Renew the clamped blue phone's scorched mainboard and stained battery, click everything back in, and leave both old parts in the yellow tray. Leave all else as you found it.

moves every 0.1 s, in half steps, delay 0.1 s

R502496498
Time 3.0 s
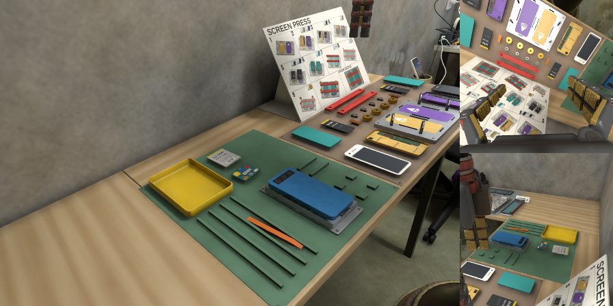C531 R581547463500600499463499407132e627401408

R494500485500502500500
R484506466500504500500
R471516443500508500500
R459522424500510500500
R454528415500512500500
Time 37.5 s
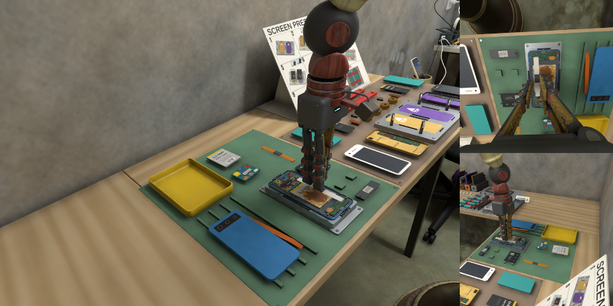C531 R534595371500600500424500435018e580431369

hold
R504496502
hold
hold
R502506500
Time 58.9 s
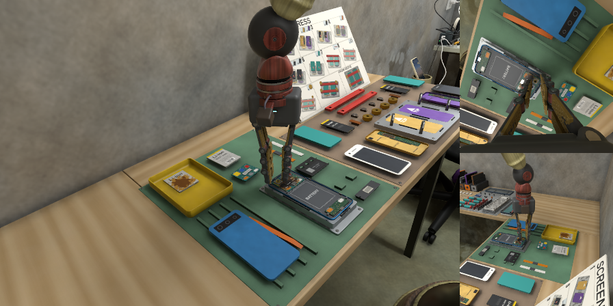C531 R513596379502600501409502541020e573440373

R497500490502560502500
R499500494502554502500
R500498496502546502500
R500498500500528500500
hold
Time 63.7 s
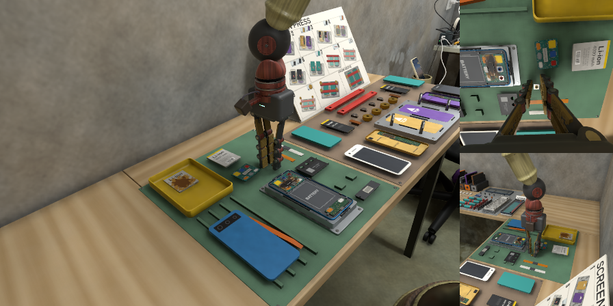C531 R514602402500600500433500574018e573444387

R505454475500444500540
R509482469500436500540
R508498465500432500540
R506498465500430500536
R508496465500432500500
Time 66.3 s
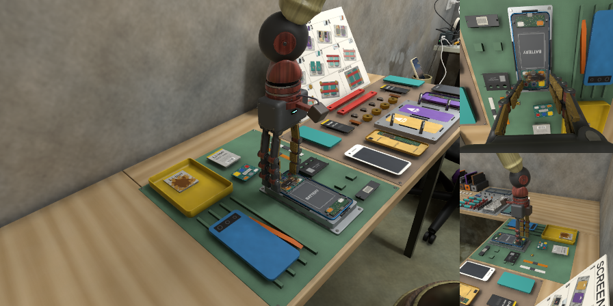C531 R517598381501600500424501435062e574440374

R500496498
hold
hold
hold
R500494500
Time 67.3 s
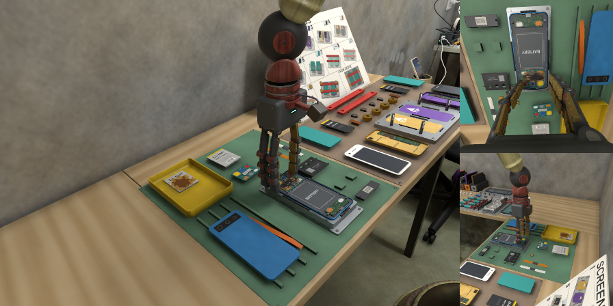C531 R517598380500600500424500435062e574439374

R509494505
R509490505
R507486505500502500460
R505486506500520500460
R507490505500542500460
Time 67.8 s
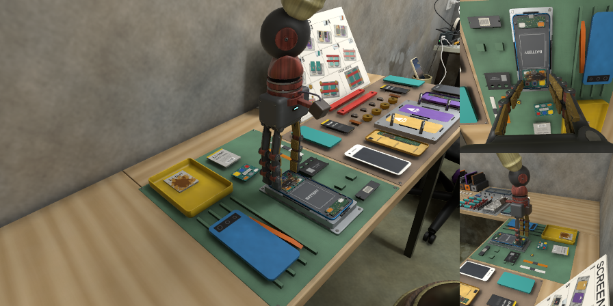C531 R518596381500600500423500437062e575438375

R511494507498558500500
R511494509498564502500
R513496511498566502460
R513496511498568502464
R511496511498568500500
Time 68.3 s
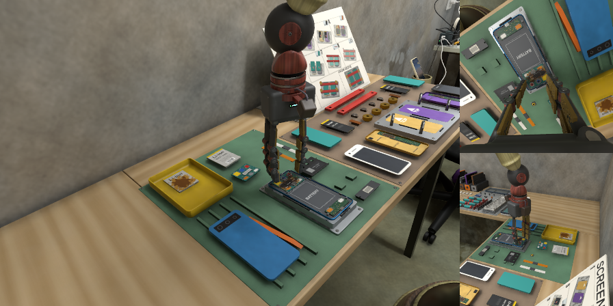C531 R520595383499600499401499486039e577436377

R511496511498568500500
R511498511498568500500
R513500511496568500500
R513500511496564500500
R511500509498560500500
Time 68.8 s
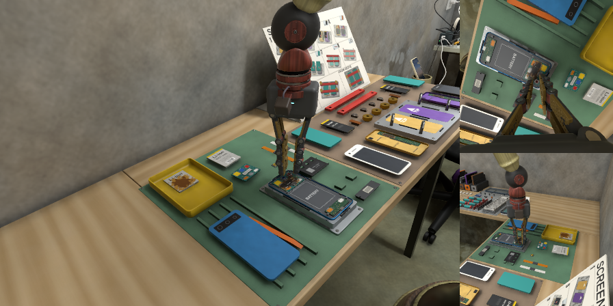C531 R523596386498600498412499547015e578436379

R509500507498554500500
R507500505498546500500
R504500504500526500500
R502498502500508500500
hold
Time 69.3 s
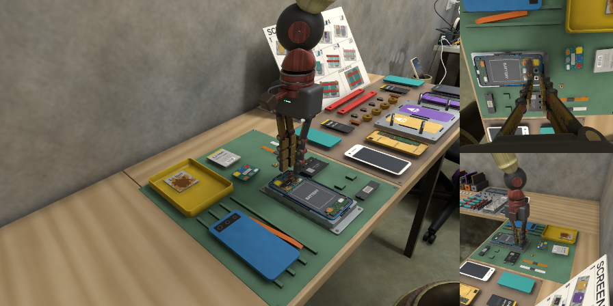C531 R524597387497600498435500576015e578436380

hold
R504502502
R504508502
R502508502
R500504502
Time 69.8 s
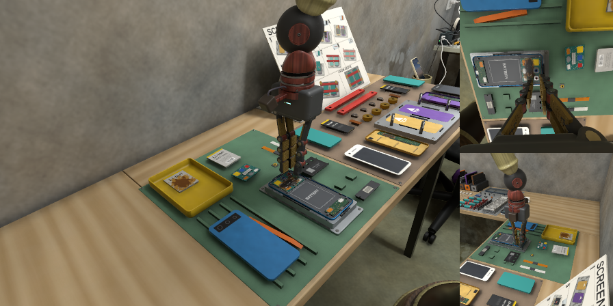C531 R524598387498600498435500576015e577437380

hold
R502498500
hold
R502498500500500500494
hold
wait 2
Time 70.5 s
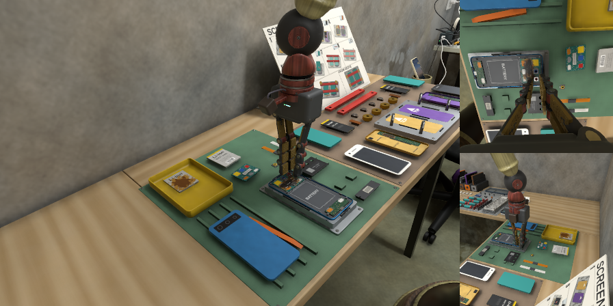C531 R524599387497600498435500576015e577437380

hold
hold
R504496502500500500497
R504494502
R502488502
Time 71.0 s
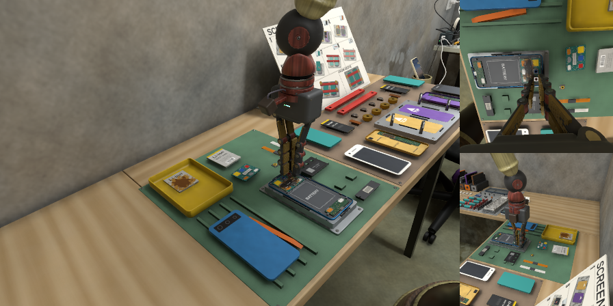C531 R524599387498600498435500576010e577437380

R502482502
R502484500
R502490500
hold
hold
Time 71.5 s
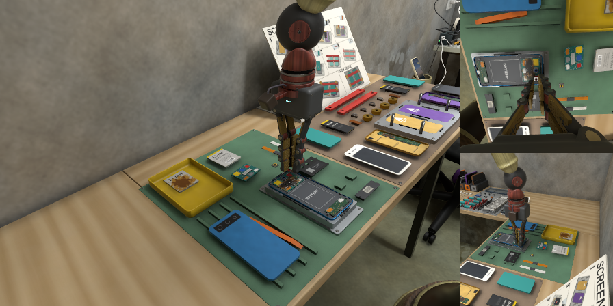C531 R524596387497600498435500576009e578435380

hold
R494492521
R485490542
R473492565502500498500
R467498578
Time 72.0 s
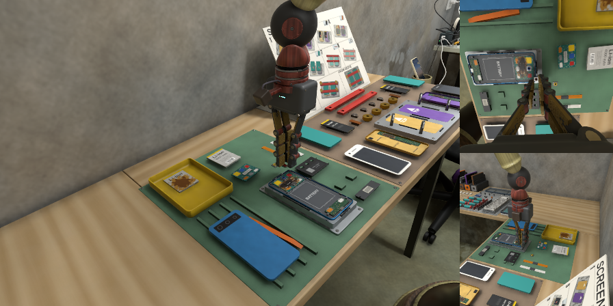C531 R520595395498600498435500576009e577437384

R463514585502500498500
R465526582
R471532568504500500500
R479526549504500500500
R493518525
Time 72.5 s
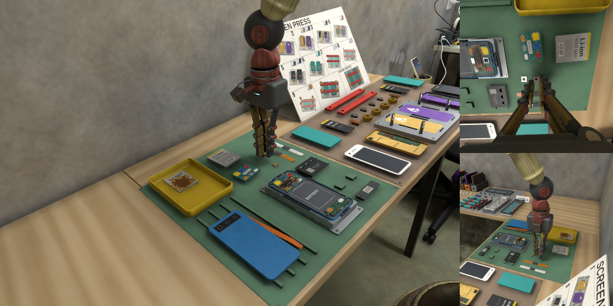C531 R511602413500600499435501576009e572448394

R499510508
R500506500
R502506500500500502505
hold
hold
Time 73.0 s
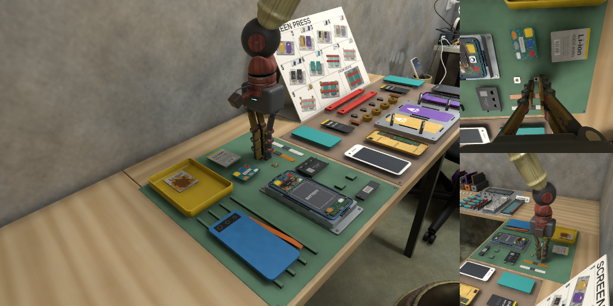C531 R511605414500600500435500576009e571450395

hold
hold
hold
R504490500
R506482497500496500504
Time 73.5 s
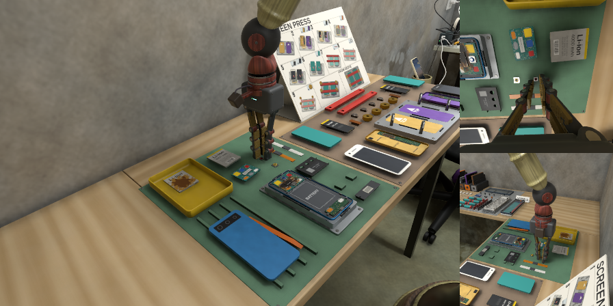C531 R511604414500600500435500576014e571450395

R505474489500480500500
R507472477500460500500
R508474465500444500500
R511480454500436500500
R511476452500432500500
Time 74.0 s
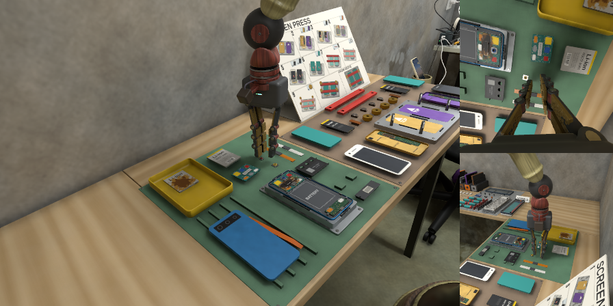C531 R512599407499600500411500546018e573444390

R512474450500432498500
R511478452500432500500
R513490452500432500500
R511494452500432500500
R511496452500432498500
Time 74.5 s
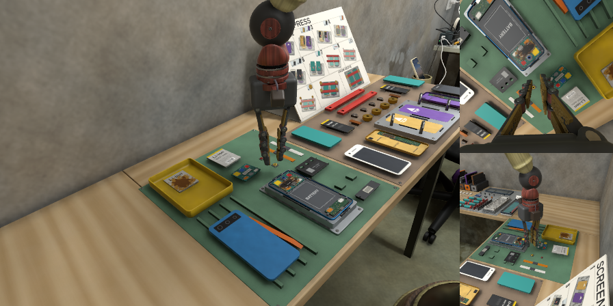C531 R515595394500600500401500486018e575439382

R509496457500434500500
R510498461498438500500
R509500471498446500500
R508504481500456500500
R505502491500474500500
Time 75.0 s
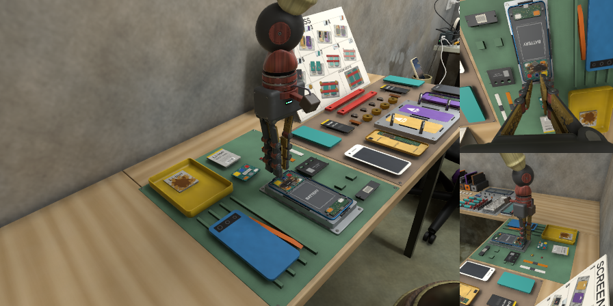C531 R516596385500600500422500438018e575438377

hold
hold
hold
R502502500
R502510500
R502510500
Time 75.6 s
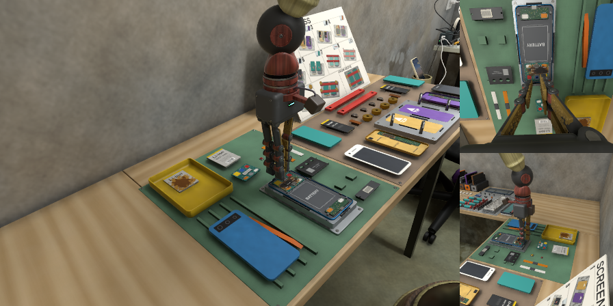C531 R516597385500600500424500435018e574439377

R502504502
R504498502
R506496503
R507498505
R507498505
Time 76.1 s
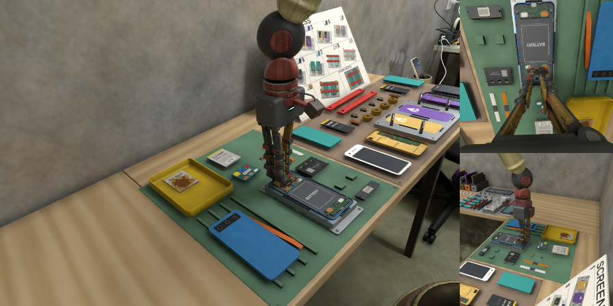C531 R517598385500600500424500435018e574440377

hold
hold
R504496502
R504494502
hold
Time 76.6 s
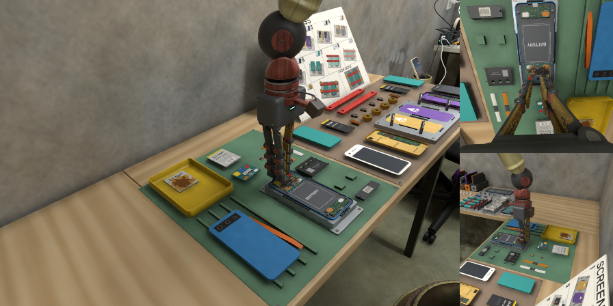C531 R517598385500600500424500435018e574439377

R504494502
R502494502
hold
R500496498
R498494496
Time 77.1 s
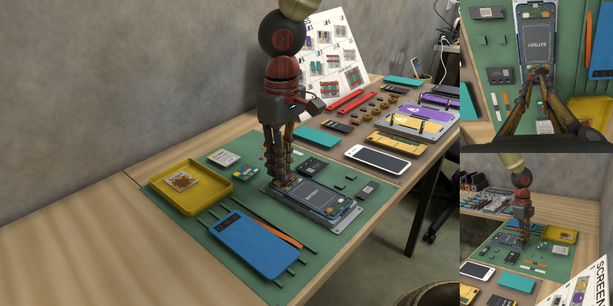C531 R517598385500600500424500435018e574439377

R496492496
R498490498
R502492500
hold
hold
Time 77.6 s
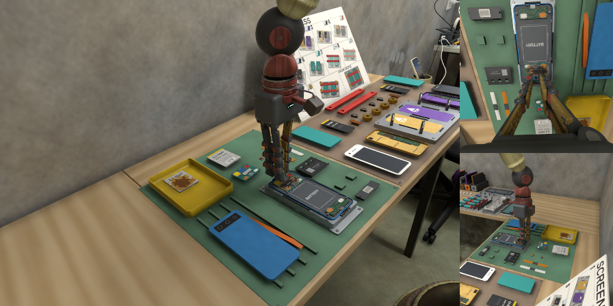C531 R516597384500600500424500435018e574439377

hold
R502502502
R502506502
R504506502
R502502500
R504500500
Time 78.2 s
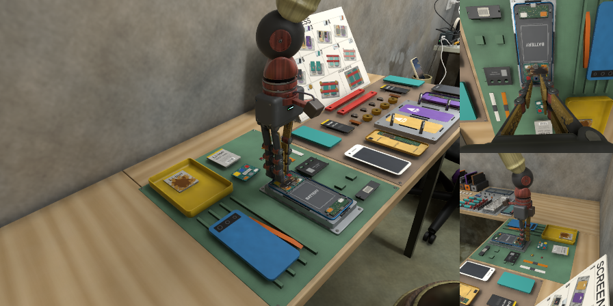C531 R516598385500600500424500435018e574440377

R504500500500500500492
hold
hold
hold
hold
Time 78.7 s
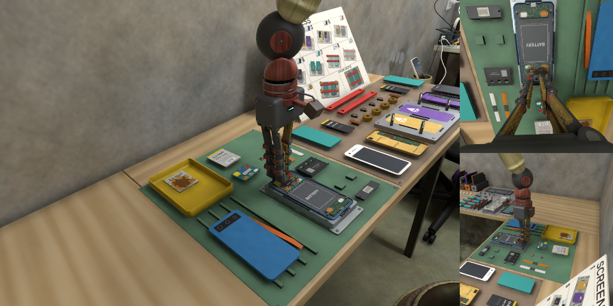C531 R516598385500600500424500435012e573440377

hold
hold
R502494500
R502490500
R502484502
R502482502
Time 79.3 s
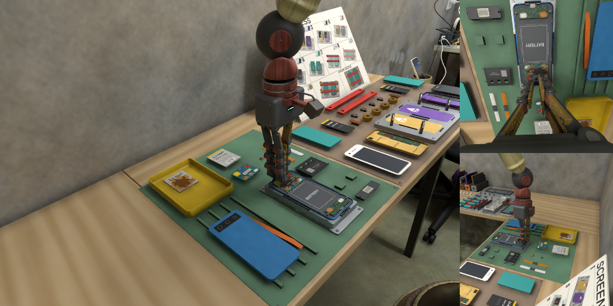C531 R516597384500600500424500435012e574439377

R502486502
hold
hold
hold
R493492523
R481488546
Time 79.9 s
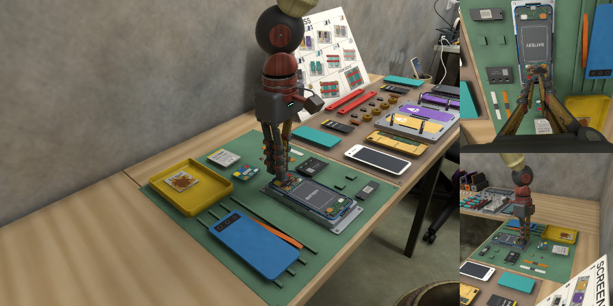C531 R516596386500600500424500435012e574439378

R466490572
R460498589
R455502598
R455506598
R455508596
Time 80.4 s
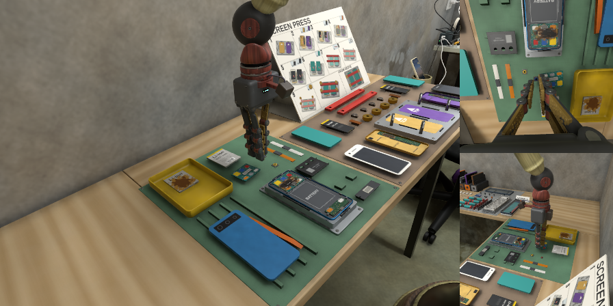C531 R504596408500600499424500435012e571446390

R456512594
R460512587
R465514578
R475518559
R484520540
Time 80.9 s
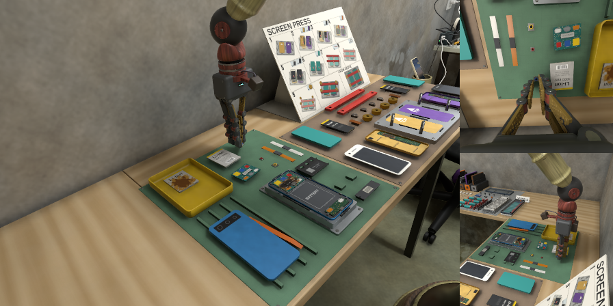C531 R494601429501600499424500435012e567459402

R492516519
R499510506
R502506500
R502504500500500502504
hold
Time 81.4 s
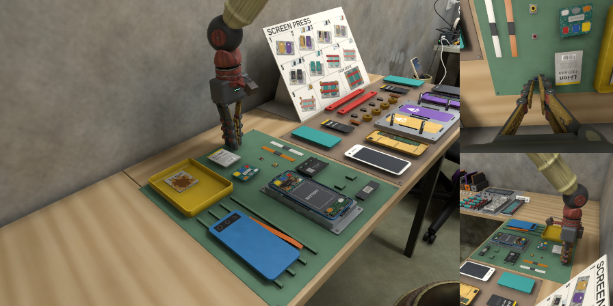C531 R492605432500600500424500435012e566463403

R502500500500500500500
hold
hold
hold
R504490500
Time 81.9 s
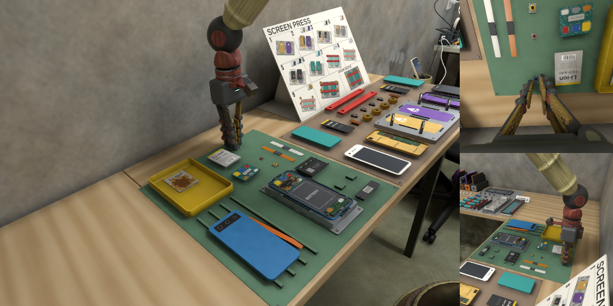C531 R492605432500600500424500435015e566464403

R506482497500500500516
R516472480502500502500
R530470460502500504500
R545472437504500504500
R555476421506500503500
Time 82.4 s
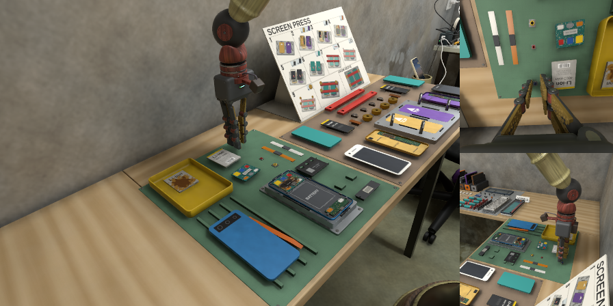C531 R498599424498600502424500435025e569453398

R561480413507500505500
R561480413505500506500
R561484415504500504500
R559486415504500504500
R559490415504500504500
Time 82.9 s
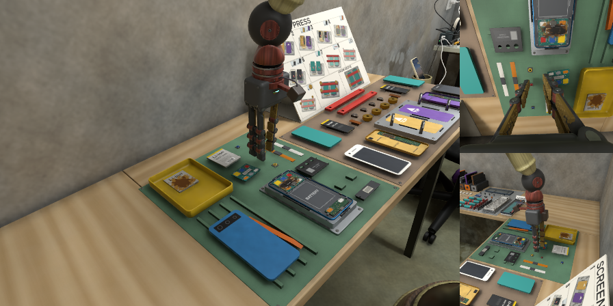C531 R513595401493599508424500435032e576439383

R559492415504500504500
R555494421504500504500
R548498430504500504500
R536502448502500504500
R526506465
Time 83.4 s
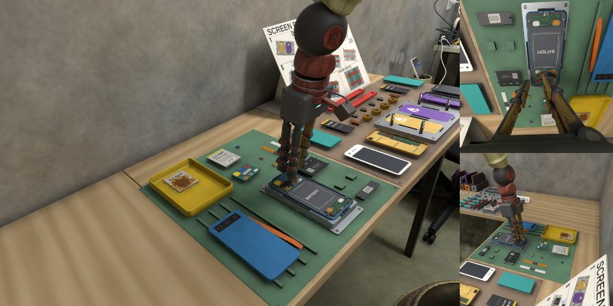C531 R526595382489599512424500435032e583433370

R514504484
hold
hold
hold
hold
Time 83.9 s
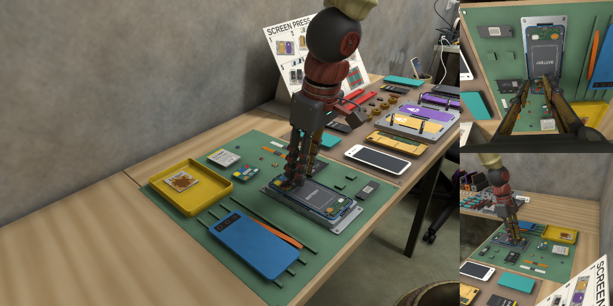C531 R527596380489599512424500435032e583434369

hold
R502502502e486508500
R502508502e484514500
R502510502e488516499
Re492514499
R500498502
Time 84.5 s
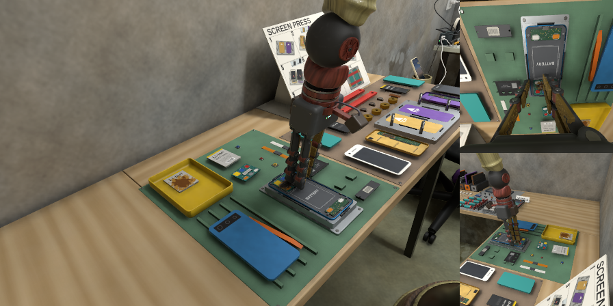C531 R527598380489599512424500435032e582435369

R498498504
R497498506
R497496508
R497494508
R497492506
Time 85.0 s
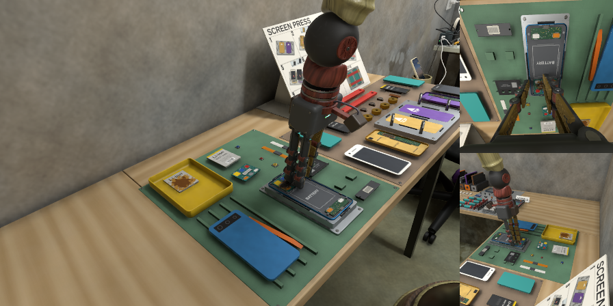C531 R527598380490599511424500435032e581435370

R496490504502502502500
R502490502
R506490497
R506490495500500500487
R501492492498500498500
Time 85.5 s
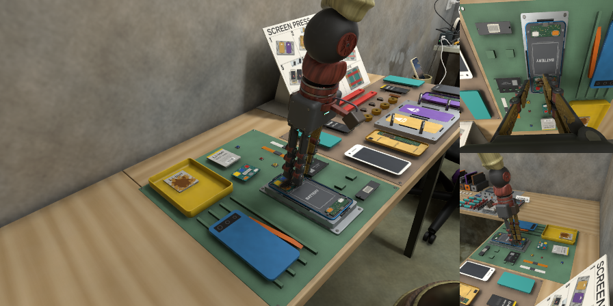C531 R527596380489599512424500435032e582434369

R495496491496500496500
R492500487495500494500
R490500483493500495500
R492500483493500495500
R494498487494500497500
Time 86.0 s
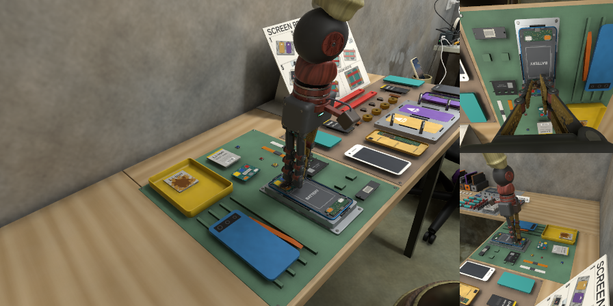C531 R524596377494599508424500435019e579434369

hold
hold
R504498502
hold
hold
hold
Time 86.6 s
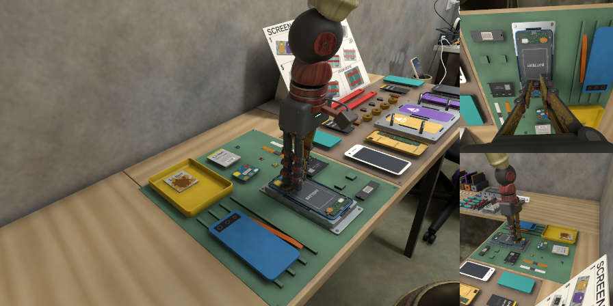C531 R524597376494600506424500435019e578435369

R504498502500488500500
R504498504500474500500
R504498504500468500500
R504498502500470500500
R504502502500480500500
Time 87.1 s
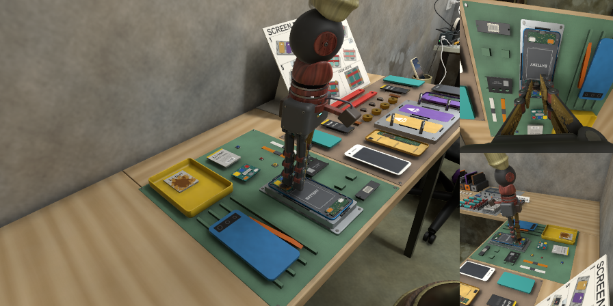C531 R524597376493600505438500421019e578434370

R502504502
R502504500
R502502500
hold
hold
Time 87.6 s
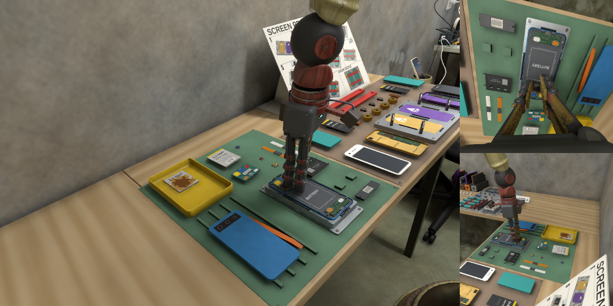C531 R524598376493600505441500419019e577435370

R502500500500500500491
hold
hold
hold
hold
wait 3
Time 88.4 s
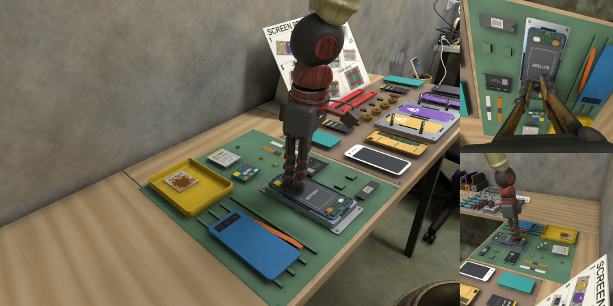C531 R524598376493600505441500419017e577435370

hold
hold
R504498502
R504496502
R504490502
R502484502
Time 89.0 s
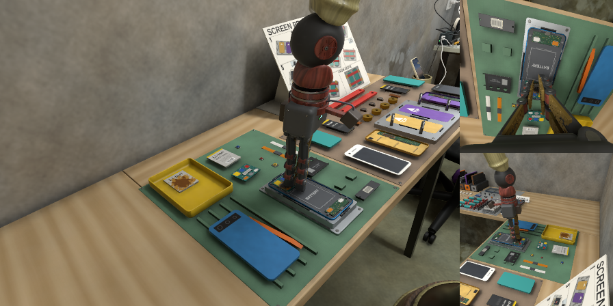C531 R524598376493600505441500419011e577435370

R502480502
hold
hold
hold
R502496500
hold
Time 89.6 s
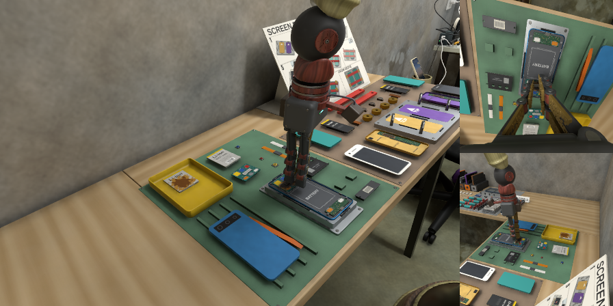C531 R524596376493600505441500419011e578433370

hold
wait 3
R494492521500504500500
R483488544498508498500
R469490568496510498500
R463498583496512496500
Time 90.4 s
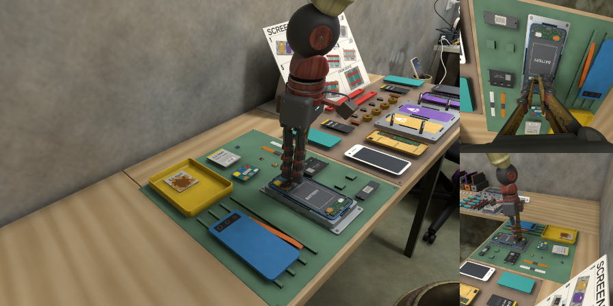C531 R522595382494600504438500421011e577434375

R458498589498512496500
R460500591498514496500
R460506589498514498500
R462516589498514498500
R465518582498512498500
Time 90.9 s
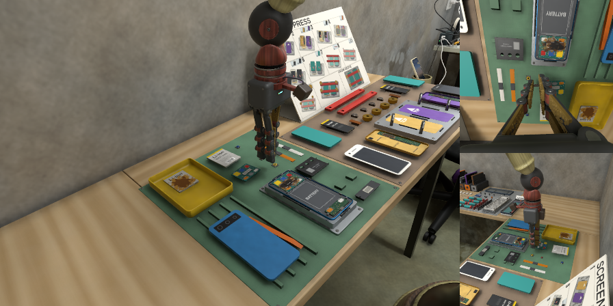C531 R510597405498600501429499429012e572443390

R468516574500510498500
R476516555500508498500
R484518536500506500500
R494516517
R499512506
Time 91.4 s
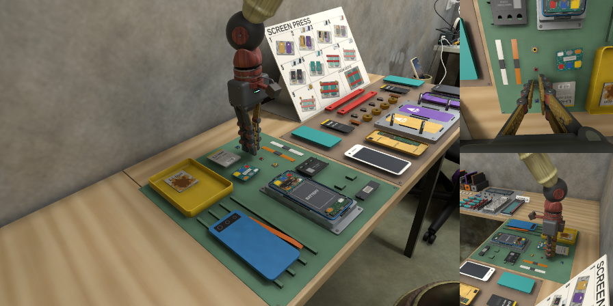C531 R503603420500600499424500435011e569453397

R502506502
R502504502500500502505
hold
R502500502500500500500
hold
